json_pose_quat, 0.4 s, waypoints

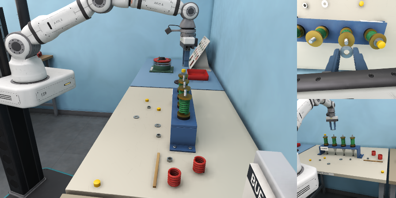R 739 266 280, 0 0 -100, -37 93 0, 29. Base. Camera 928 -724 507, -32 87 -38, 94 35 1
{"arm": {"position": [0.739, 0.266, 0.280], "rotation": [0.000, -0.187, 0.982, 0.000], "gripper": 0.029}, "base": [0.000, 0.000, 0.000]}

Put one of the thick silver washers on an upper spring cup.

{"arm": {"position": [0.738, 0.265, 0.242], "gripper": 0.000}}
